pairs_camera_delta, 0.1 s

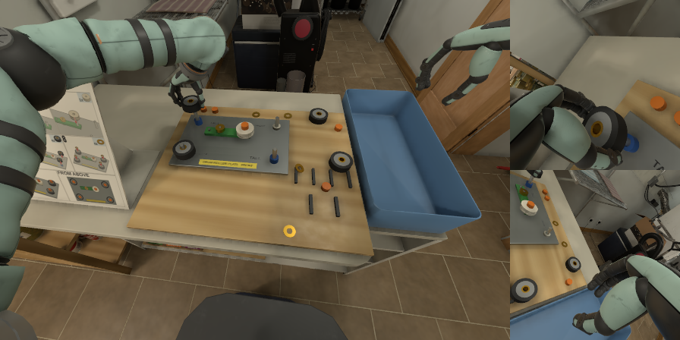R 306 -135 327, 3 57 82, -39 -75 54, 34, tips 12 16 105, 18 62 105, 3 62 105. L -185 -195 561, 3 57 82, 96 23 -19, 52, tips 13 -7 104, 18 -72 106, 3 -71 105. Base. Head 7 42. Camera 445, -3 -57 -82

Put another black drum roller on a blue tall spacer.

R: position x=+0 y=+0 z=+0 rotation rx=+0.0 ry=+0.0 rz=+0.0 thumb thumb_x=+0 thumb_y=+0 thumb_z=+0 index index_x=+0 index_y=-1 index_z=+0 middle middle_x=+0 middle_y=+0 middle_z=+0 | L: position x=+2 y=+7 z=+10 rotation rx=+0.4 ry=+0.2 rz=-0.2 grip=-15 thumb thumb_x=+0 thumb_y=-10 thumb_z=-1 index index_x=+0 index_y=+6 index_z=-1 middle middle_x=+0 middle_y=+4 middle_z=-1 | base forward=+0 left=+0 turn_left=+0.0
